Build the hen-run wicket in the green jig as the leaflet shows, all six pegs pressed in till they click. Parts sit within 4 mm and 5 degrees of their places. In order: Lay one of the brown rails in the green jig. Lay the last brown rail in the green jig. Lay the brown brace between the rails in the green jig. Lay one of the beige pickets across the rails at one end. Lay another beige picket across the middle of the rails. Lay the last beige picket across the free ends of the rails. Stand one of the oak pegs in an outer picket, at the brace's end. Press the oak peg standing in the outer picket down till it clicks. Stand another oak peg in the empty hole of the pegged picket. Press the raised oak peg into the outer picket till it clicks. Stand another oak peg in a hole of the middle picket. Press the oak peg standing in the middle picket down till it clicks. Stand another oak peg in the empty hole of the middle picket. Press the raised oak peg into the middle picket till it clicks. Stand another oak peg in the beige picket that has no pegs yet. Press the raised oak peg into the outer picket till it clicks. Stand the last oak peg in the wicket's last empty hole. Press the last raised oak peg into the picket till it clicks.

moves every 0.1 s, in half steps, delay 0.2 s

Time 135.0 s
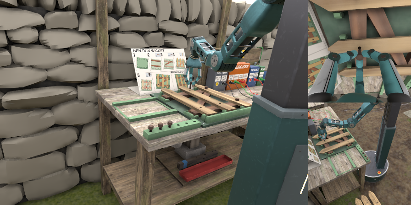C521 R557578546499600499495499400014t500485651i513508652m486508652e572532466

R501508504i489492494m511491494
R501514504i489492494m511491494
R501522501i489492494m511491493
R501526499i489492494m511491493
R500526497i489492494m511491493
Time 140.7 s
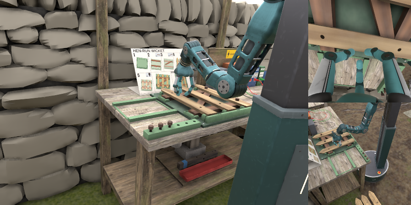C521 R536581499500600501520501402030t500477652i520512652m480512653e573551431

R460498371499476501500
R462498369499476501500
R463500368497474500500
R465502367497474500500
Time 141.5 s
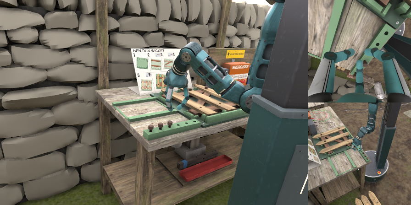C521 R521581445500600502551501414030t500477652i520512652m480512653e585555411

R492514464497492500500
hold
hold
hold
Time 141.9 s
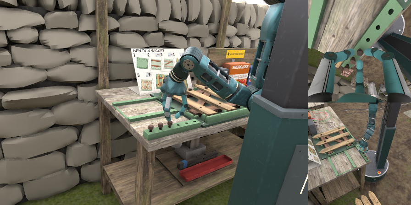C521 R518584433500600501559501419030t500477652i520512652m480512653e587555410

hold
hold
R499506499
R497512500
R497522500
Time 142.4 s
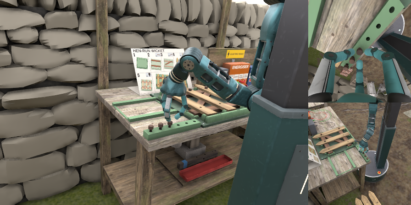C521 R518584432500600500560500420030t500477652i520512652m480512653e587555410

R500528500t500503500i498499500m503498500
R501524499t500509500i493496500m508496500
R500518500t500512500i490494500m510494500
Rt500502499i498499499m503498498
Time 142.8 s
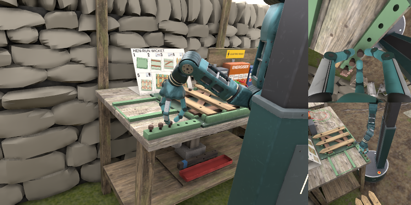C521 R517588431500600500560500420029t500477652i520512652m480511653e589555410

R500504500t500504498i494496497m507496496
Rt500508495i489493493m512493493
Rt500510495i486492493m513492493
hold
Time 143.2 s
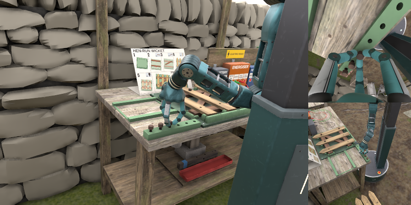C521 R517590431500600500560500420016t500484652i515509652m486508652e590555410

hold
R500482500
R503460503500502500500
R509436513500508503500
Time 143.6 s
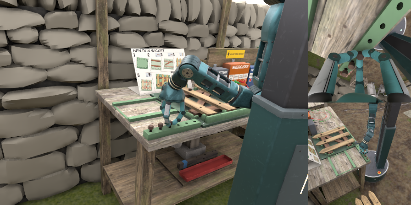C521 R517591431500600500560500420014t500486651i514508652m487508652e590555410

R523426528500516503500
R546428553499524501500
R566440575499532499500
R582462587500538497500
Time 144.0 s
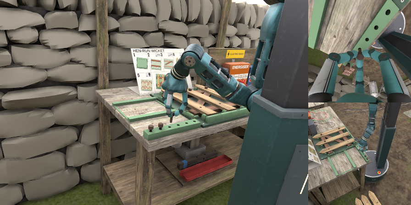C521 R519579434498600500555501417014t500486651i514508652m487508652e586555410

R589482592500540497500
R592496592500540497500
R595500592502540496500
R596502591503540497500
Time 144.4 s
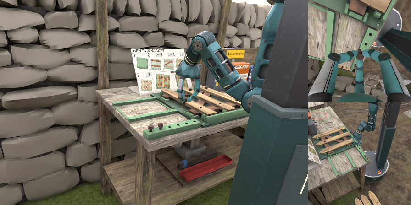C521 R535570450498600499533500406014t500486651i514508652m487508652e586555410

R598502589503542497500
R599502588501542499500
R601504587501540499500
R602508585503538497500
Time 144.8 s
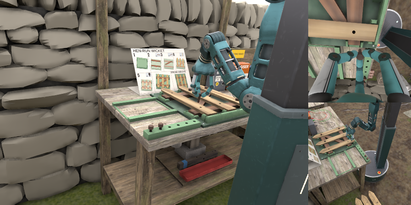C521 R552570466499600500509500400014t500486651i514508652m487508652e586555411

R601514581503536497500
R590522569501530499500
R575528559501526499500
R553530541501518499500
